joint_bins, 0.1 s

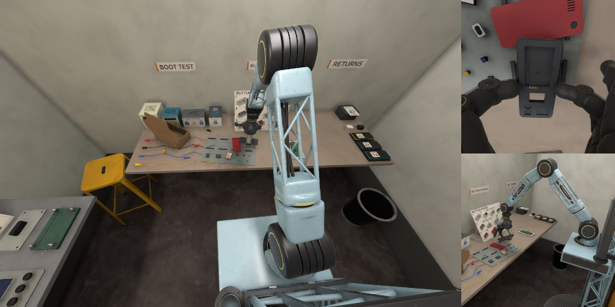R joints -6 40 -7 105 9 36 8, 716 6 863, 0 1 -100, 97 -25 0, 47, tips 0 -37 158, 30 96 176, 0 33 160, -30 95 176. Torso joints 495. Camera 15 196 1639, 61 -6 -79, -9 -100 0

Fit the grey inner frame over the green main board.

140 127 134 130 122 125 101 53 128 128 128 128 128 128 128 128 128 128 128 128 129
